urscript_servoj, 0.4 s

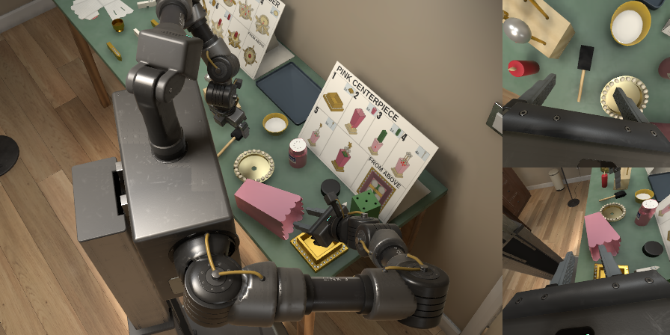R joints 79 14 -125 100 -13 22 -130, 335 50 210, -48 67 -57, 81 58 0, 45. L joints 59 79 -120 125 -38 -49 -25, 231 494 112, 12 22 -97, 59 -80 -11, 105. Torso joints 926. Base. Camera 91 -679 1565, 9 56 -82, 97 -24 -6
servoj([1.3850, 0.2496, -2.1862, 1.7442, -0.2239, 0.3800, -2.2654]) # right
rq_move(151) # right
servoj([1.0358, 1.3776, -2.0954, 2.1758, -0.6551, -0.8584, -0.4281]) # left
rq_move(11) # left
set_torso([0.926])
set_base([0.000, 0.000, 0.0000])

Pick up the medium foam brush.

servoj([1.3851, 0.2497, -2.1862, 1.7452, -0.2240, 0.3788, -2.2654]) # right
servoj([1.0124, 1.4037, -2.0960, 2.1666, -0.6003, -0.8653, -0.4068]) # left
